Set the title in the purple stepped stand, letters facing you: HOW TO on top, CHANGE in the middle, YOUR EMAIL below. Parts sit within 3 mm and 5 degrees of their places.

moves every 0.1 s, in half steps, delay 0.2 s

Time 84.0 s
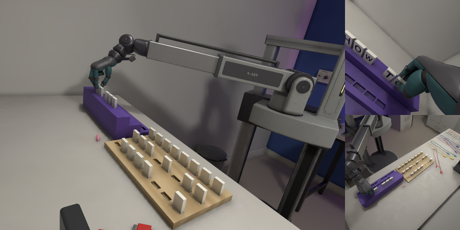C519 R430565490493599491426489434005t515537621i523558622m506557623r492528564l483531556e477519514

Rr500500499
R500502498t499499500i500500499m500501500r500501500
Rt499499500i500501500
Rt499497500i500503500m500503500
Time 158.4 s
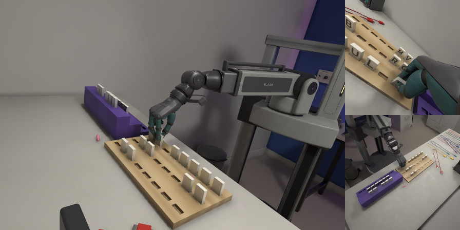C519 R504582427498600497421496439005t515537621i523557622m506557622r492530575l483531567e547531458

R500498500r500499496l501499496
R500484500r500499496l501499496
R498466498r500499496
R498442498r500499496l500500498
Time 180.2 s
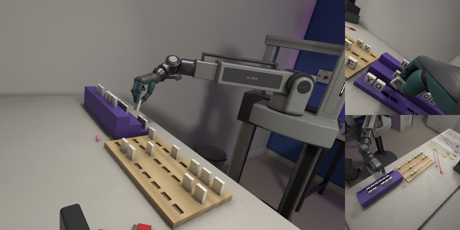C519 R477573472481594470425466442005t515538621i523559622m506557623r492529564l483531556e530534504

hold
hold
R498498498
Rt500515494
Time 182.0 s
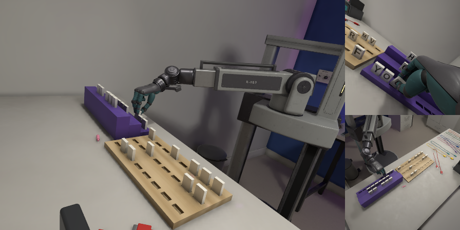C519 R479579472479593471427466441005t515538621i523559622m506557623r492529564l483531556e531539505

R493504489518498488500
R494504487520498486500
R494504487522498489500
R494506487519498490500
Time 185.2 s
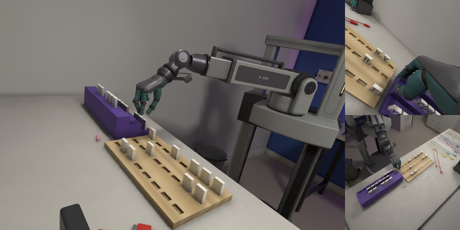C519 R488567437492599494423490438019t515531622i524564623m506565623r492531578l482532570e535520467

R528522405502502496500
R524536418501502496500
R516544450
R506544481
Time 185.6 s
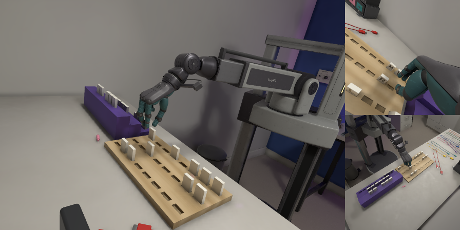C519 R495569414496600498421496439019t515531622i524564623m506565623r492531578l482532570e539520447

R501524496
hold
hold
hold
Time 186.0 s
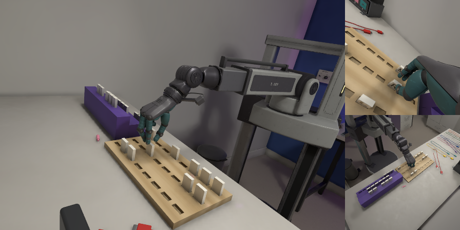C519 R498577408497600498421496439019t515531622i524564623m506565623r492531578l482532570e540527441

hold
R498502500
R500502502
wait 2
R498502498i500499500m500499500
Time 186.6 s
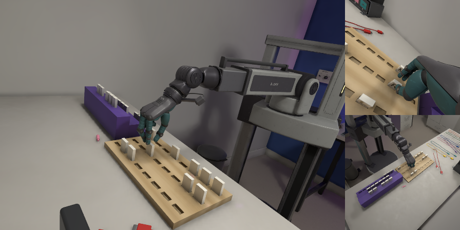C519 R498577408497600497421496439019t515531622i524564623m506565623r492531578l482532570e540527441

R498512500t500503500i500495499m500496500
R500522500t500504501i500494499m500495500
R500524500m500494500
R500520498t500504500m500494500
R500512498t500505500i500496499m500494500
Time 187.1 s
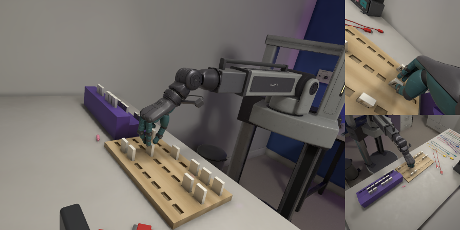C519 R498580408497600497421496439013t515533622i524560622m506561623r492531578l482532570e540529441

Rt500501500i500496499m500499500
Rt500502499i500499500m500498499
R498502500t501509496i499498499m500495497r500499498l501500499
Rt502516493i499495498m499491496r500499496l501499497
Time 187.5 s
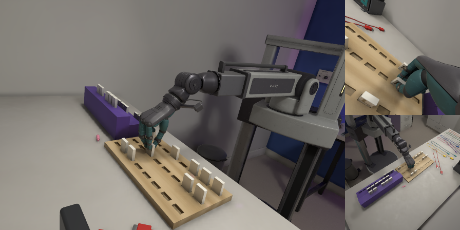C519 R498582408497600497421496439007t515535623i524557622m506557624r492531578l482532570e540531441

Rt502520492i498492498m499489495l502499496
Rt502518493r500499496l502499496
Ri498491497r500499496l502500496
R500496500r500499496l501500496
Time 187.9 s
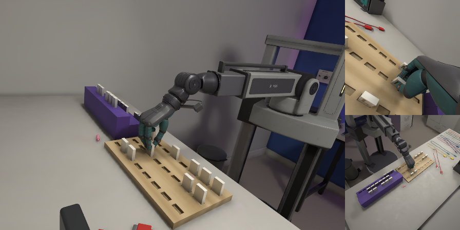C519 R498582408497600497421496439005t515537622i523557622m506556623r492531575l483531567e540531441

R500478500r500499496l501499496
R498456504i499492498r500499496l501499496
R489436523r500499496
R480424550r500499496l500500498
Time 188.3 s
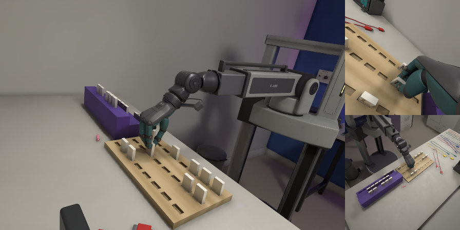C519 R498579408497600497421496439005t515537622i523557622m506556623r492529571l484530562e540527442

R472438581496500501500r500499496
R462458606491500505500
R457472617487500508500r500500497l500501499
R456480621487502508500
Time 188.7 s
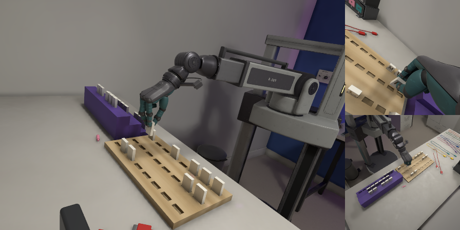C519 R493565422496600495421494439005t515536622i524556622m506556623r492528567l483530558e537517457

R456482621485502510500
R456482621485502510500r499501498l501501500
R457482619485502510500
R455486619485500510500
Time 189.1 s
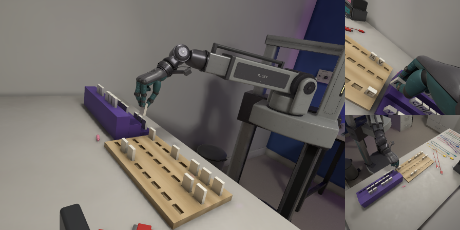C519 R484560446490598484421482441005t515536622i524556622m506556623r492528565l483531557e533517477

R458506610487500508500
R466532596491502507500
R479566556496502503500
R492592517
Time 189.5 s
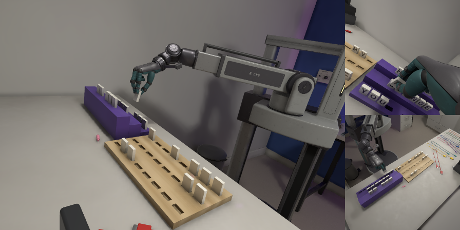C519 R475558472483595473423470444005t515536622i524556622m506556623r492529565l483531557e527520503

R498582498
R501556496
R500528498
R500508498
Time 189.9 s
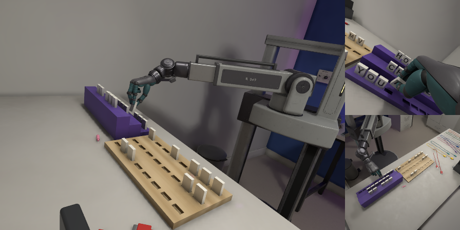C519 R472576479481594471423467445005t515536622i524556622m506556623r492529565l483531557e525536510

hold
hold
hold
hold
R501500496
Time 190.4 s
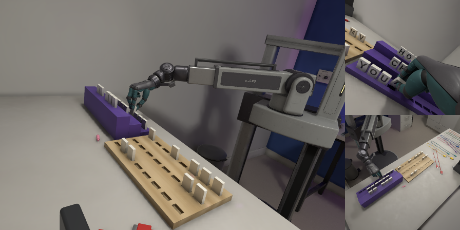C519 R472578479481594471423467445005t515536622i524556622m506556623r492529565l483531557e525537509

hold
R501500496
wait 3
R501504496500500498500
R501506496501500496500
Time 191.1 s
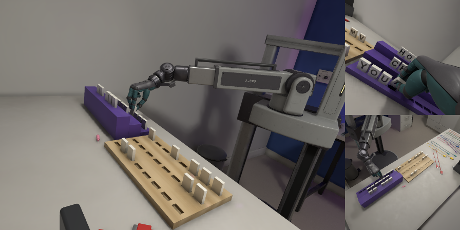C519 R472578479481594471423467445005t515536622i524556622m506556623r492529565l483531557e525537509

R502506498
R504506501
R502504502
R500504502502500498500
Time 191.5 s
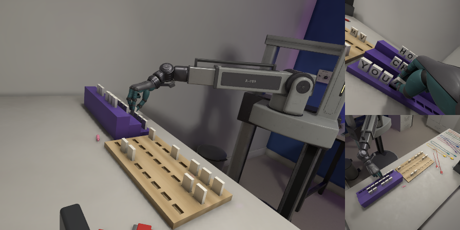C519 R473579479483594471422469445005t515536622i524556622m506556623r492529565l483531557e525537509

R498504500505500495500
R494504497507498491500
R493504493514498488500
R493504489520498486500
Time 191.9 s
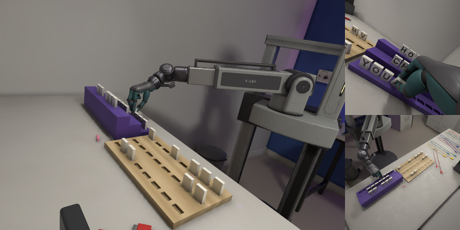C519 R473580479484595473422471445005t515536622i524556622m506556623r492529565l483531557e525537509

R494504487522498489500
R494506487521498491500t501518493m499491496r500500498
R496508487519500492500
R497506490515500496500
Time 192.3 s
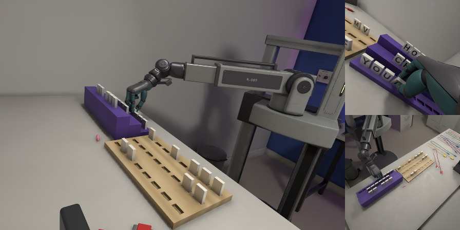C519 R472581478494599485421486441005t515536622i524556622m507556623r492529565l483531557e519533504

R499504492510500497500
hold
R498502498
hold
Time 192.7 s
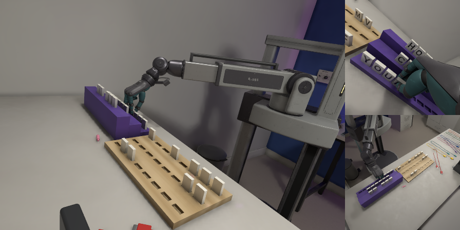C519 R471582477498600496421496439005t515536622i524556622m506556623r492529564l483531557e517531498

hold
R502504498491500511500t501509497i499497499m500495498r500500499
R504504501485500520500t501500500i501500500m500501500r500500499l499500500
R502504500490500515500t500499500i500501500r499500500l499500500
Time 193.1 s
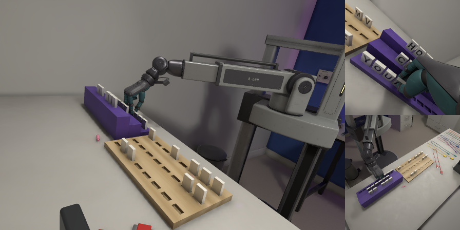C519 R471582477498600496420496440005t515536622i524556622m506556623r492529564l483531557e517531498

R500504498t500499500r499500500l501500500
Rt500499500i499501500m500501500r501500500l501500500
Rr501500500
Rt500496500i500505501m500505500r500500501l500500501
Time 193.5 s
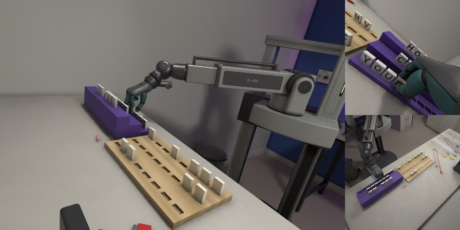C519 R471582477488599490421485440009t515534622i524558622m506558623r492529564l482531556e521534501

R500484498t500495500i500506501m500507500r499500505l500499505
R500464498t500496500r499501509l500500509
R510444481t500499499l500501510
R525430461t500501500r500502506
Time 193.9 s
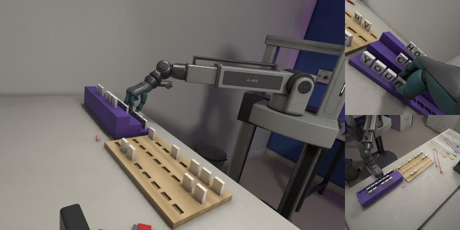C519 R472581477488599489421484440016t515531622i523562623m506562623r492529566l483531558e522533501

R545442433502500498500r500501503
R562468409502500496500m500499499r500501503l500501502
R572488396l500501502
R574498394502500496500l500501502
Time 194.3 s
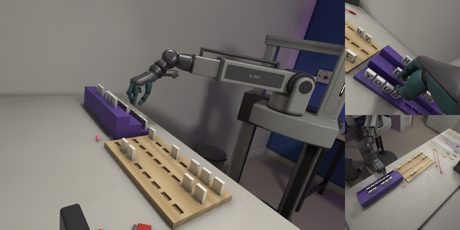C519 R479567466489599491421485440019t515530622i523564623m506565623r492531576l482532567e531521489

R572500394l500500503
R572502394502498496500l500500502
R572502394502498496500
R572500396501500496500
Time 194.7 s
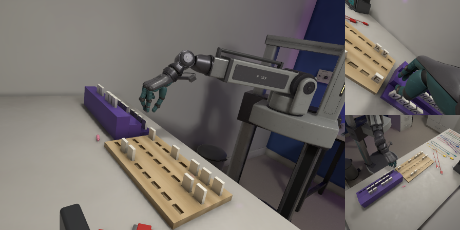C519 R493566446491599492421488440019t515531622i523564623m506564622r492531578l482532569e542520475

R572500396501500496500
R572500394502498496500
R572502394502498496500
R572502394501500496500
